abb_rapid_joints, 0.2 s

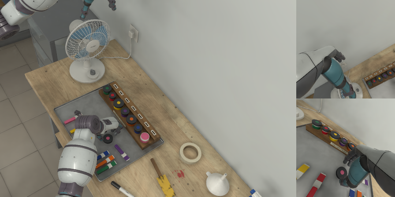R joints 46 39 -48 104 26 -75 48, 701 -177 52, -1 0 -100, 100 -1 -1, 53, tips 21 21 153, 34 94 155, 9 95 154. L joints 91 15 -35 79 37 -110 32, 817 92 581, 0 0 -100, -100 0 0, 119, tips 21 14 152, 30 -130 154, 6 -130 154. Torso joints 562. Base. Camera 283 -814 1371, 44 43 -79, 79 -60 12
T_ROB_R: MoveAbsJ [45.7,39.3,-48.3,103.9,26.0,-74.9,48.4], vmax, fine, tool0;
T_ROB_R: g_MoveTo 53.4;
T_ROB_R: Set_thumb [21.4,20.9,153.1];
T_ROB_R: Set_index [34.2,94.5,154.5];
T_ROB_R: Set_middle [9.1,94.9,154.1];
T_ROB_L: MoveAbsJ [90.9,15.3,-35.0,78.9,36.8,-109.8,31.6], vmax, fine, tool0;
T_ROB_L: g_MoveTo 119.0;
T_ROB_L: Set_thumb [21.4,13.5,151.9];
T_ROB_L: Set_index [29.9,-129.6,153.6];
T_ROB_L: Set_middle [5.8,-130.1,154.5];
Set_torso [561.7];
Set_base [0.0,0.0,0.0];

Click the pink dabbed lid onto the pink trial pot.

T_ROB_R: MoveAbsJ [44.6,39.0,-48.6,102.6,25.0,-73.1,48.4], vmax, fine, tool0;
T_ROB_R: g_MoveTo 53.8;
T_ROB_R: Set_thumb [21.4,20.6,153.1];
T_ROB_R: Set_index [34.1,94.0,154.5];
T_ROB_L: MoveAbsJ [90.9,15.3,-35.0,78.8,36.8,-109.8,31.6], vmax, fine, tool0;
